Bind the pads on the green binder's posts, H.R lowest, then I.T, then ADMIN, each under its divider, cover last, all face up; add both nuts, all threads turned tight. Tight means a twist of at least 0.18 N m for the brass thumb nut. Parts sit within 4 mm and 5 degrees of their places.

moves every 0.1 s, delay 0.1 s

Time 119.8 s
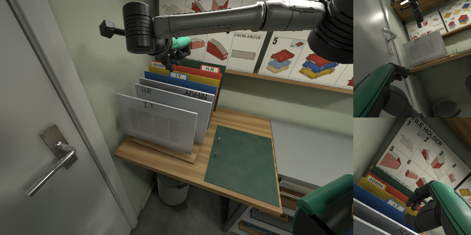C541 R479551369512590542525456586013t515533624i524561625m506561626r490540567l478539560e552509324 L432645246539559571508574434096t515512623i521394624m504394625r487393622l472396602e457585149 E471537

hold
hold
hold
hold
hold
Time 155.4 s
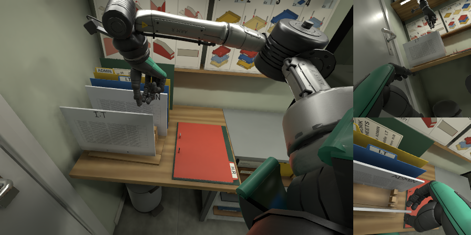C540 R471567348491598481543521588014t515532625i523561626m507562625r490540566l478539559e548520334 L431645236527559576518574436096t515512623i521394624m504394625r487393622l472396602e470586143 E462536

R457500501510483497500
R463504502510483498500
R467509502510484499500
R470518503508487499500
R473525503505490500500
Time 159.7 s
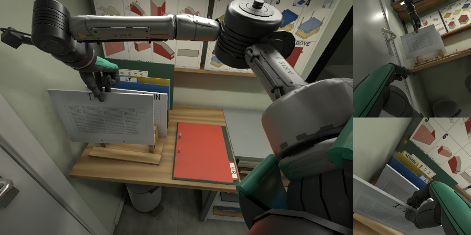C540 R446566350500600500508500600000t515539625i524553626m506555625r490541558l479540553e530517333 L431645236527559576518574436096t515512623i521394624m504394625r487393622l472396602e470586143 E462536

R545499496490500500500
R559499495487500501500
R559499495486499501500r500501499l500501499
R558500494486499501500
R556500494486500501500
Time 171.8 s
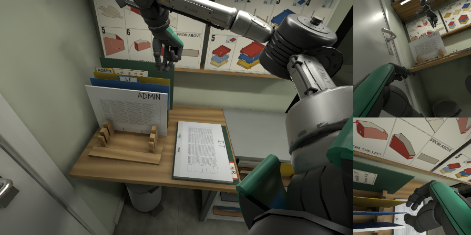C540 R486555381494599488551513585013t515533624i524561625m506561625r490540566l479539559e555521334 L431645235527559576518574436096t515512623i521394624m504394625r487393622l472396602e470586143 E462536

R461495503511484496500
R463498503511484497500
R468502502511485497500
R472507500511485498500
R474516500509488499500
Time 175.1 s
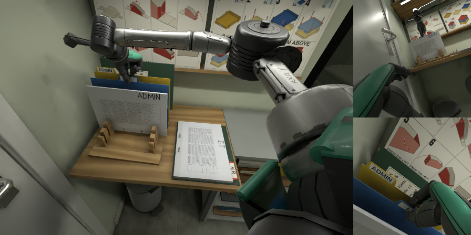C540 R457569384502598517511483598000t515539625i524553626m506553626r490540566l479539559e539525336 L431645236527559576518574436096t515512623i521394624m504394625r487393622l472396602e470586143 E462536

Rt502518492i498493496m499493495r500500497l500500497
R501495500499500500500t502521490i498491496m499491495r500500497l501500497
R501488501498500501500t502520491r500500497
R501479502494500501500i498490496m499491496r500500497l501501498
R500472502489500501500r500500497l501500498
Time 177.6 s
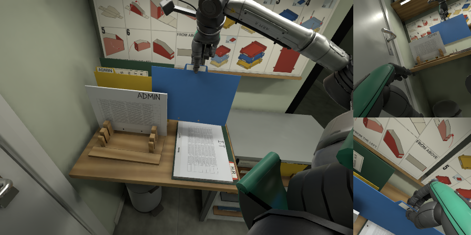C540 R519553376499600500511500599000t515541624i524552625m505552624r490542556l478541551e589531319 L430645235527559576518574436096t515512623i521394624m504394625r487393622l472396602e470586143 E462536

R553501493499501500500
R545501493496504500500
R536502493493508501500t501520492r500501500
R525504495491511502500
R517506496489513502500
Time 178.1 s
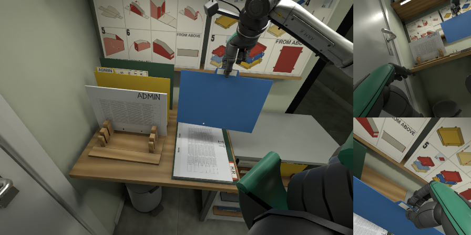C540 R543554372497600492521508598000t515541624i524552625m505552624r490543556l478541551e602538304 L430645236527559576518574436096t515512623i521394624m504394625r487393622l472396602e470586143 E462536

R513507497487514503500
R511508497486514504500
R510509497487514505500
R509510496487514505500
R508511496487514506500
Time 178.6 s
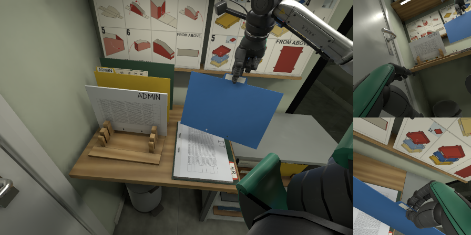C540 R548559370485595472542532585000t515541624i524552625m505552624r490543556l478541551e601537305 L431645235527559576518574436096t515512623i521394624m504394625r487393622l472396602e470586143 E462536

R508513496487513507500
R508514497488513507500e501505498
R509514497489514508500e502506497 Le500500499
R508514496489514508500
R507514496489514509500
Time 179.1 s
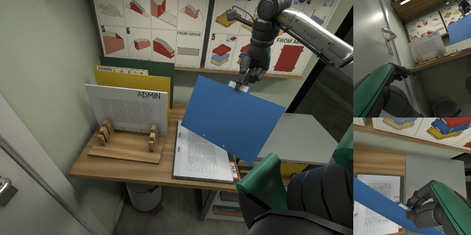C540 R552565367464584459555554564000t515540624i524552625m505552624r490543556l478541551e602539304 L431644235527559576518574436096t515512623i521394624m504394625r487393622l472396602e470585143 E462536

R507517495489513510500
R507517495490513510500
R506518496491514511500
R506519496492514511500
R505519495492514512500e506509487
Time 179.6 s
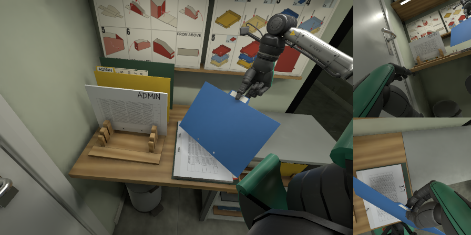C540 R554574365440568458556573539000t515540624i523552625m505552624r490543556l478541551e605541299 L431644235527559576518574436096t515512623i521394624m504394625r487393622l472396602e470585143 E462536

R505520494492514512500e507510485
R505520495493514512500e507509484
R505521495494513512500e507511482
R504521494494513513500
R503522494495514513500
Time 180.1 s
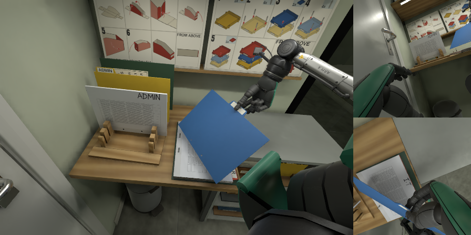C540 R556584362418548468545588517000t515540624i523552625m505552624r490543556l478541551e608547291 L431645236527559576518574436096t515512623i521394624m504394625r487393622l472396602e470586143 E462536

R504522494495514513500
R503523494496514514500
R503523494497514514500
R502524494498513514500
R502524493498513515500e501519477
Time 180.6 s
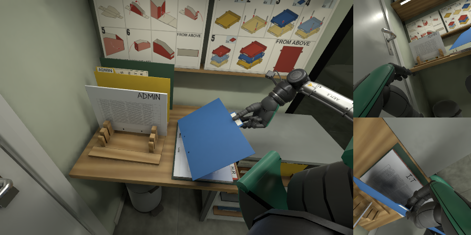C540 R557595360404525488525597502000t515540624i523551625m505552624r490543556l478541551e611552280 L431645236527559576518574436096t515512623i521394624m504394625r487393622l472396602e470586143 E462536

R502526493498512515500e499521478
R502527493499512516500t501522490i498492496e497523479
R502528494500511516500e495523480
R501522495500509513500
R500511497500504507500
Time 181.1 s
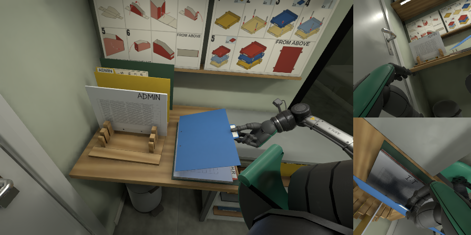C540 R557608358400498507498600498000t514540624i523552624m505552624r490543556l478541551e609564271 L430645236527559576518574436096t515512623i521394624m504394625r487393622l472396602e470586143 E462536

R500503499500501502500
hold
hold
R500505501500499501500
R501510502500498502500
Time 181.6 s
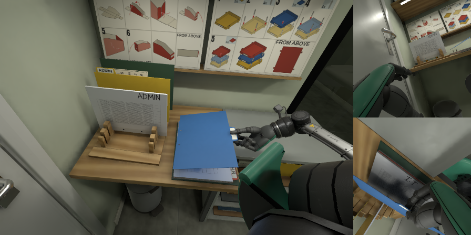C540 R557610358400496508496600498000t514540624i523552624m505552624r490543556l478541551e609565271 L430645236527559576518574436096t515512623i521394624m504394625r487393622l472396602e470586144 E462536

R501512503501497503500
R500510502
R499508501500499501500
R500506500
R500505500
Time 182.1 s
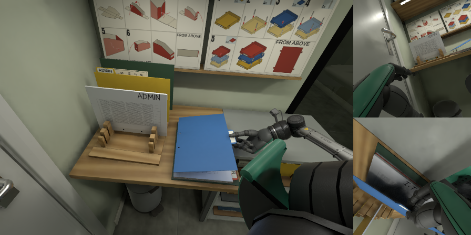C540 R558615358400494505493600499000t514540624i523552624m505552624r490543556l478541551e608566274 L430645236527559576518574436096t515512623i521394624m504394625r487393622l472396602e470586143 E462536

R500505500
hold
hold
hold
R500501500500500492500
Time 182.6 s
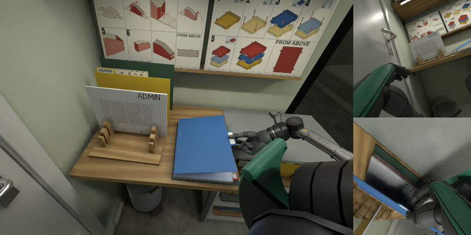C540 R558616358400494505494600499000t514540624i523552624m505552624r490543556l478541551e607567274 L430645236527559576518574436096t515512623i521394624m504394625r487393622l472396602e470586143 E462536

R500503500500500485500
R500504500500500481500
R500504500499500480500e506483502
R500505500499500480500
R500506500499500480500
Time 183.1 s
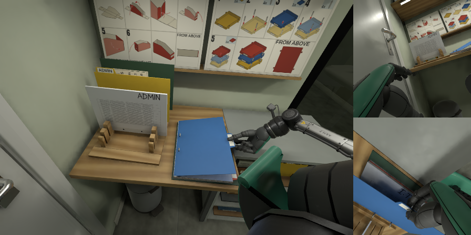C540 R558619358403525505524597498000t514541624i524552624m505552624r490543556l478541551e611558275 L431645236527559576518574436096t515512623i521394624m504394625r487393622l472396602e470586143 E462536

R500507500500500480500
R499508501500500480500
R499508500499500481500
R498507500499500482500t501515494i498493497m500493496
R498505500500500488500t500505498i499497499m500497498
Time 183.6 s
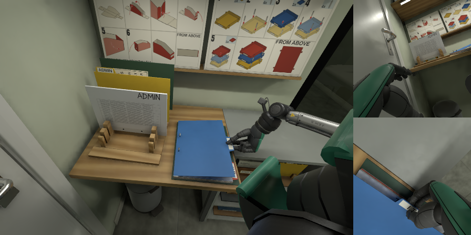C540 R558624358415553504553585497000t514542623i524553625m505553625r490543556l478541551e612550279 L430645236527559576518574436096t515512623i521394624m504394625r487393622l472396602e470586143 E462536

R499502500t500499501i500499500m500499500
Rt500498500i500500499m500500499
Rt500498500i500500499m500501499
Rt500498499i500501499m500502499
Rt500494500i500505500m500505500r500499501l500499501
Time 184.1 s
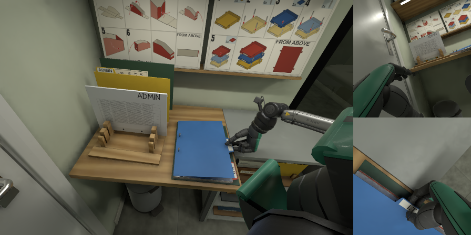C540 R558625358419559504559581497002t514539624i524556625m505556625r490543556l478541551e612548281 L430645236527559576518574436096t515512623i521394624m504394625r487393622l472396602e470586143 E462536

Rt501493500i500506500m500506500r500498504l501498503
Rt501495501m501504501r500499503l500498505
Ri500502501m501501500r500499506
Rr500499505l500500502
R500499500r500499505l501500502
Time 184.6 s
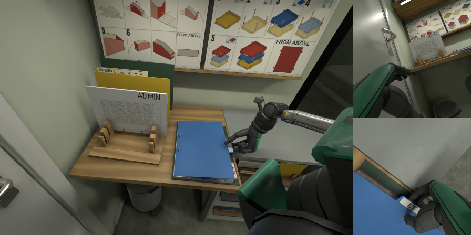C540 R558625358419559504559581497015t515532624i524562626m506562625r490541563l478539556e612548281 L431645236527559576518574436096t515512623i521394624m504394625r487393622l472396602e470586143 E462536

R499498500i499499500r500500502
R499497500r500500502l500500502
Ri500499500l500500502
R505498499e500504497
R510499499
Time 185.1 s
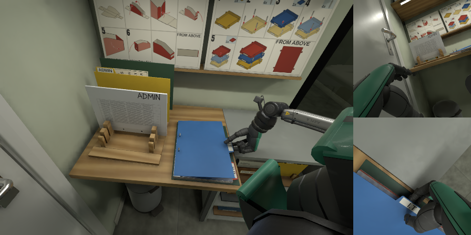C540 R558624358419559504559581497014t515532624i524561626m506562625r490540566l479539559e612548281 L431645236527559576518574436096t515512623i521394624m504394625r487393622l472396602e470586143 E462536

R514500499
R513498499
R510491499500497498500
R504483499500493496500
R496471500500489493500e500493505
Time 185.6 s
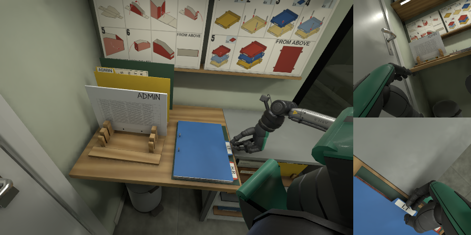C540 R564621357421561501561579500014t515532624i524561626m506561625r490540566l479539559e612547278 L430645236527559576518574436096t515512623i521394624m504394625r487393622l472396602e470586143 E462536

R488461501500486490500e499494509
R480456501501484489500e497493516
R473456501502483490500e495492521
R467458501502483490500e494492524
R462458501503483490500e490491531
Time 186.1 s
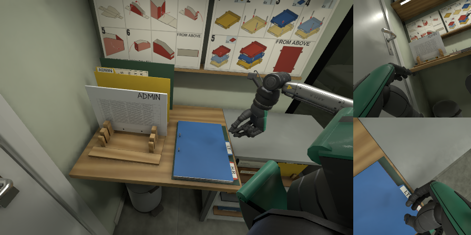C540 R554600357435574483571567520014t515532624i524561626m506561625r490540566l479539559e611544287 L430645236527559576518574436096t515512623i521394624m504394625r487393622l472396602e470586143 E462536

R458460501503483490500e487490535
R455461502504483491500e482490539
R453464503504484491500
R451466504505485492500
R450468505505485492500
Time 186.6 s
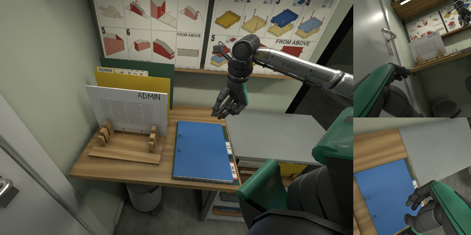C540 R534583358453584473573554543014t515532624i524561626m506561625r490540566l479539559e604539302 L431645236527559576518574436096t515512623i521394624m504394625r487393622l472396602e470585143 E462536

R449471505505485493500
R448473506506485493500
R447474507507485493500
R446476508507484493500e453480530
R445479509507484494500e451479526
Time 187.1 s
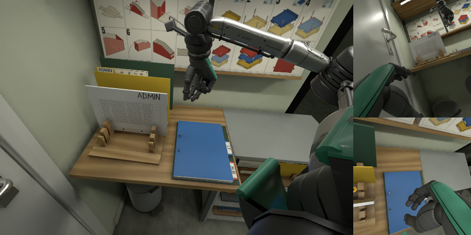C540 R505568362475593472563538568014t515532624i524561626m506561625r490540566l479539559e579530326 L431645235527559576518574436096t515512623i521394624m504394625r487393622l472396602e470586143 E462536

R446482509508484494500e451481521
R447486509509484495500e453484516
R449488510510484496500
R451491511510484496500
R454496511510483496500
